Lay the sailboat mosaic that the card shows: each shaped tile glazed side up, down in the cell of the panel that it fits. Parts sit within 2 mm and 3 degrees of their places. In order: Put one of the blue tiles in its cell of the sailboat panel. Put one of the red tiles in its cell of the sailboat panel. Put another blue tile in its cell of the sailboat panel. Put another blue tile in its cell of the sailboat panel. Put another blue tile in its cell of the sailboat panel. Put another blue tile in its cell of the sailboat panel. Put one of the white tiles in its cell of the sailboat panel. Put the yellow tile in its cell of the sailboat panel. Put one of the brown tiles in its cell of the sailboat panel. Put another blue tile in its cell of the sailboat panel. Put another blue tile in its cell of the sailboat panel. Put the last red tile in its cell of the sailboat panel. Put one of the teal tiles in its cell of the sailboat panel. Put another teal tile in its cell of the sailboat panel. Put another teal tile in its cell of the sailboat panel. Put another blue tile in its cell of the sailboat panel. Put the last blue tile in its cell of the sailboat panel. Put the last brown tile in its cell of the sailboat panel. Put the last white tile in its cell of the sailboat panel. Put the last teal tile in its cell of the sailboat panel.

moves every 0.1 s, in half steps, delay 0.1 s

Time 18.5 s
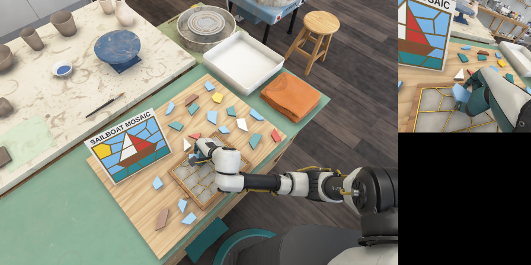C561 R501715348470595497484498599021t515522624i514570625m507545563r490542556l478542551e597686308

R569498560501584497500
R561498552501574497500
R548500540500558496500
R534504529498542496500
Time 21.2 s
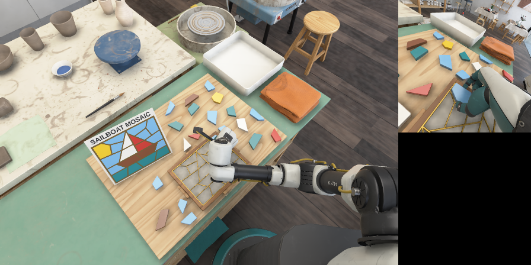C561 R520721366478596519560498580022t515520624i515570625m507545563r490543556l478542551e592684313

R499482498500498500500
R499476498t500498500i500503500m500499504r500499502l500499502
R497472499500498500500m500498507r500499506l500499503
R479476507500488500500m500498507l501497504
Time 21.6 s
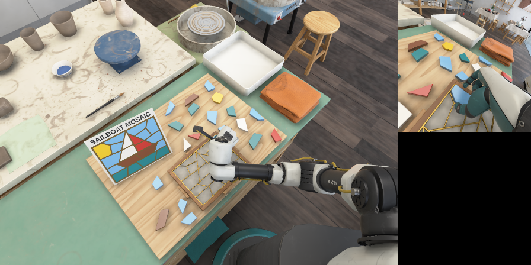C561 R520718366478596519560498580028t515517624i515575625m507545563r490541557l478541552e592684315

R457484516502472499500t500501500m500500506l501499505
R436494528502458499500m500501505r500500502
R423498533500450500500r500500502l500501503
R426500530500452500500r500500502l500500502
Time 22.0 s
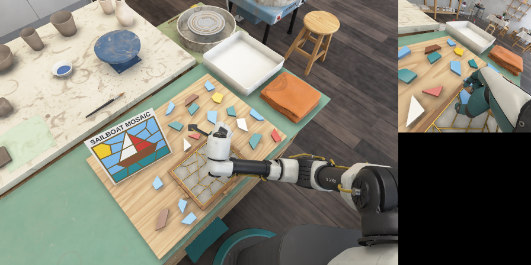C561 R512715369475596515544497590027t515517624i515576625m507543572r490541562l479539557e589682318

R435500526503458501500r500500502
R453500518501468502500r500500502
R470498511501478502500l501500501
R485496504
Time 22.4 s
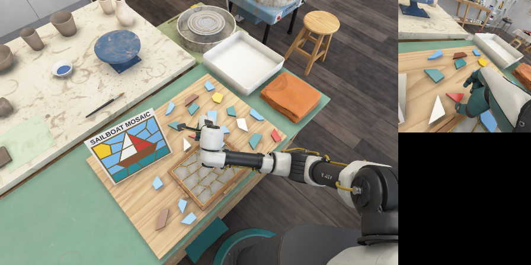C561 R498716375472596507515497599027t515518624i515576625m507544574r490541565l478539559e585680321

hold
hold
hold
R501508497t500505500i501495500
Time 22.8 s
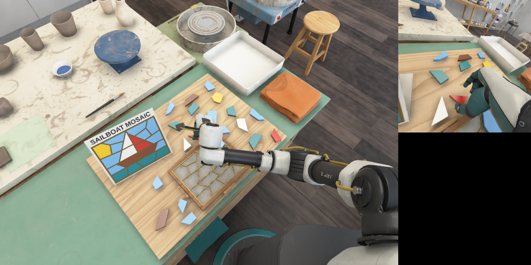C561 R496716376472596506511497599027t515518624i515576625m507544574r490541566l479539560e584680322

R502518495500498500500
R502522495i500495500
R501522497t500504500i500495500
R499524498t500504500i500495500
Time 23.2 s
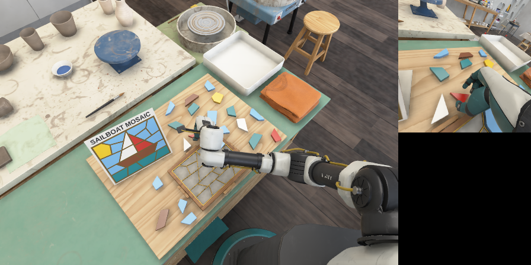C561 R497720375472596506510497599020t516522624i515571625m507544574r490541566l479539560e585681321

R499524498t500504500i500495500
R499516498t500504500i500495500
R501506497t499504500i500495500
R501500497t499505500i500495500
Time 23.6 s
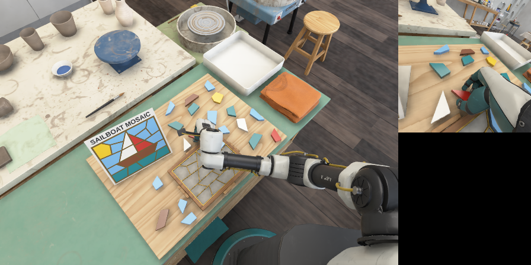C561 R497724375472596506510497599013t516527624i515565626m507544574r490541566l479539560e584682319

Rt499505500i500495500
Rt500501499i500498499
Rt501505498i501494498m500500499r500500499l500500499
R499496498t500507498i501493498m500500497r500500497l500500497
R499494498t501508498i501493498
R499484498m500500497r500500497
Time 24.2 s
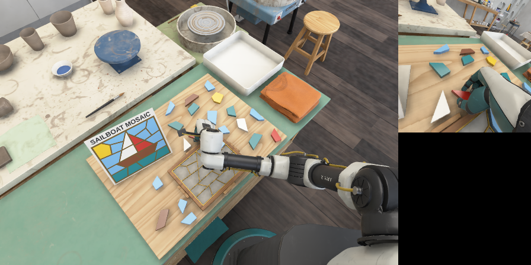C561 R497725375472596506510497599009t515529624i515561625m507544573r490541565l479539559e584682319

R499474498i501492498m500500497r500500497l501501498
R499464498t501508498m500500497l501501498
R502460495500502500500m500500497r500500497l501501498
R511466476500512500500m500500497l500500498
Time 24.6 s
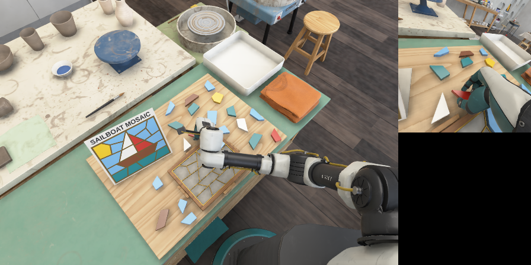C561 R497720375471596506510497599008t515529624i515561625m507544569r490541561l479540556e584681320

R522476449500522500500m500500497r500501497l500500498
R532486423500532500500t501509498i502491497m500500497l500500498
R538492410500540500500t501510498i502490497m500500497r500501498l500501498
R537496413500540500500t501512497i502489496r500501498
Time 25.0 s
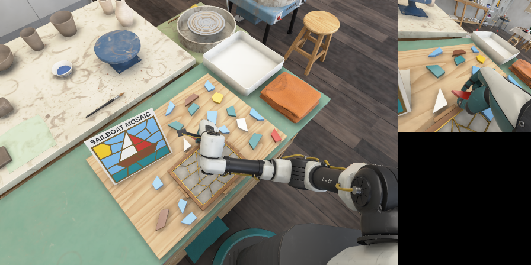C561 R501715366472596510524497597008t515529624i516561626m507544565r490541558l479540553e585684314

R531498426499534498500i501489496m500501498l500501499
R523502447499524498500t501513497i501488496r500501499l500501499
R516506465499516498500
R509512481
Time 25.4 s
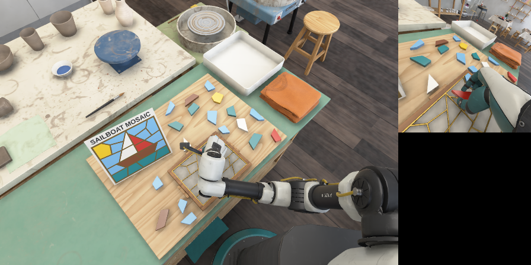C561 R508715351475596516547497588008t515530624i516560625m507545563r490542556l478542551e582689299

R503514492
hold
hold
R498498496
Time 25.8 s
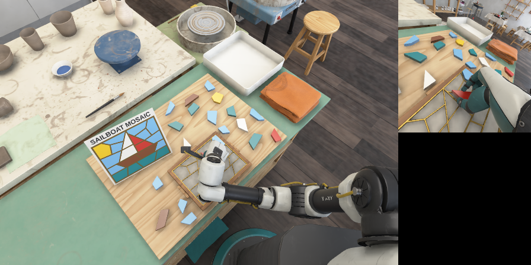C561 R509718349476596517550497587008t515530624i515561625m507545563r490543556l478542551e583690296

hold
hold
R497508499
R497518499502500499500
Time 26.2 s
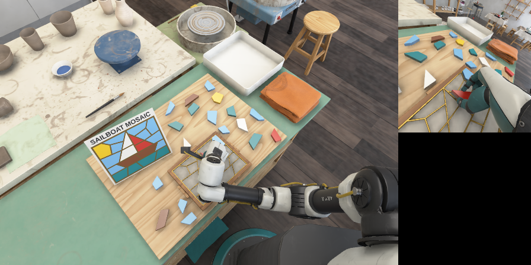C561 R509718349476596517550497587008t515530624i515561625m507545563r490543556l478542551e582690296

R497514499
hold
hold
hold
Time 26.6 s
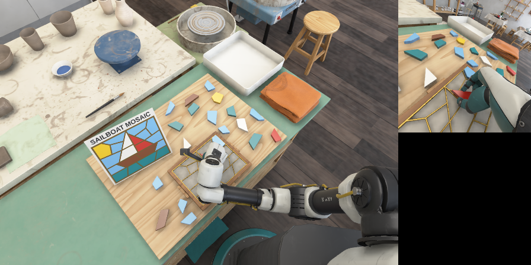C561 R508721349477596517550496587008t515530624i515561625m507545563r490543556l478542551e582690295

R502498499t501506498i501494498
Rt501500500i500499500
Rt500498500i500502500
Rt500496500i500504500
R501490497t500490500i500511500m500500502r500499502l500499501
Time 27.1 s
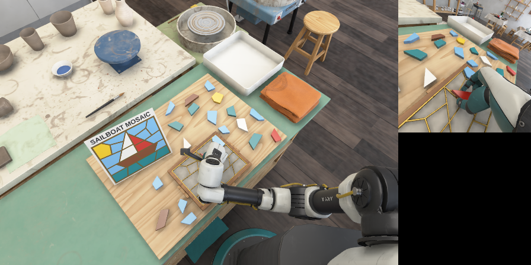C561 R508721350477596517550496587011t515528625i515563625m507545563r490543556l478542551e583690295

R501482497t500480500i500522500m500498506r500497503l501498505
R499474498t500484500i500519500m499499506r500498506l500499503
R499470503500502500500i500511500m499500506r500499504l501498505
R500474526500514500500m500500506r500500503l500499504
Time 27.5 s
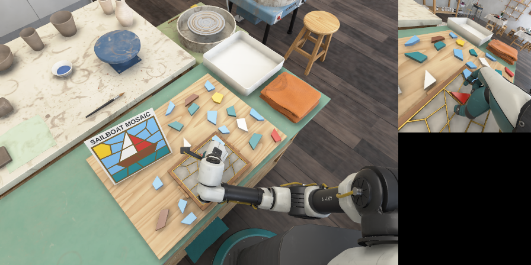C561 R509717350477596517550496587038t515511625i515583626m506544568r490540561l478540555e582690296

R501482552500528500500m500499505r500500502
R500490581500544500500r500500502l500500502
R500498596500556500500r500500502
R502498606500562500500r500500502l501500501
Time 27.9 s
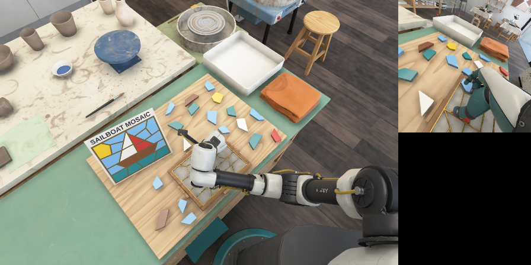C561 R509715363481596522569497572040t515509625i515584626m506543574r490540563l478539559e576687305

R505498602500560500500r500500502
R512498599501558502500
R518498597501556502500
R522496586501548502500
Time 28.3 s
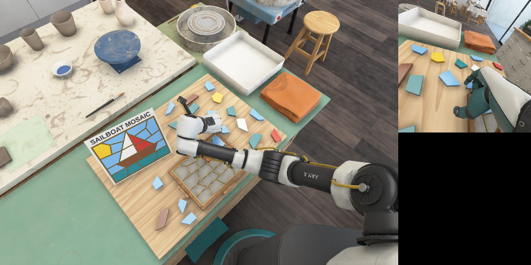C561 R511716385492596528593498536040t515509625i515584626m506543574r490540566l479539559e561677319

R523496569500538500500
R520498546500526500500
R514496529500516500500
R507496512
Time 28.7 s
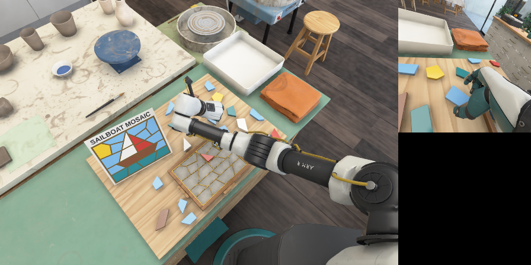C561 R515716399499596529599498511040t515509625i515584626m506543574r490540566l479539559e550665327

hold
R503496497
hold
hold
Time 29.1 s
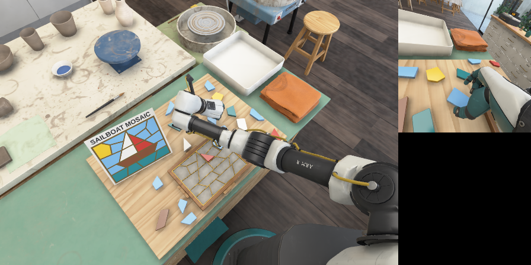C561 R515716400499596529600498510040t515509625i515584626m506543574r490540566l479539559e548663328

hold
hold
R503494497
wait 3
R503516497500502500500t500504500i500496500
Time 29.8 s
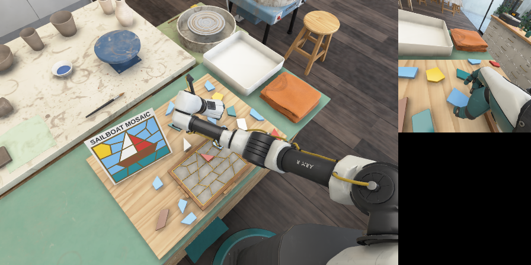C561 R515716400499596529599498510040t515509625i515584626m506543574r490540566l479539559e548663328

R502534495
R502536495t500504500i500496500
R501526497503500501500t500504500i500495500
R501514497i500495500
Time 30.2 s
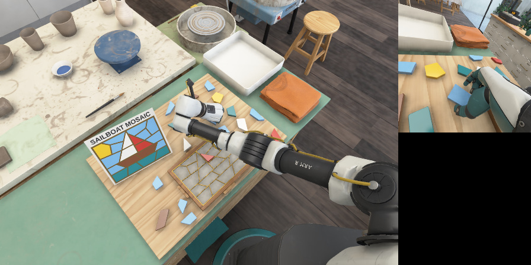C561 R515722400500596529600498509034t515513625i515580626m506543574r490540566l479539559e546663327

R502506495t500504500i500495500
R503500497t500504500i500494500
Rt500504500i500494500
Rt500504500i500494500
